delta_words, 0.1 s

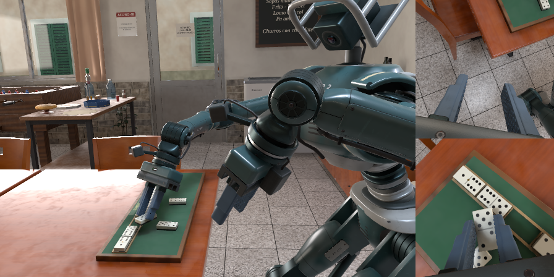R -164 374 794, -36 84 -40, -75 0 66, 24. L 28 236 506, -40 86 31, 62 1 78, 44. Base. Camera 1187, -1 23 97, 100 3 0

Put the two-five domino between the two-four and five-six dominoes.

R left 15 down 1 away 22 ccw 14 close 10 L right 0 B500500500
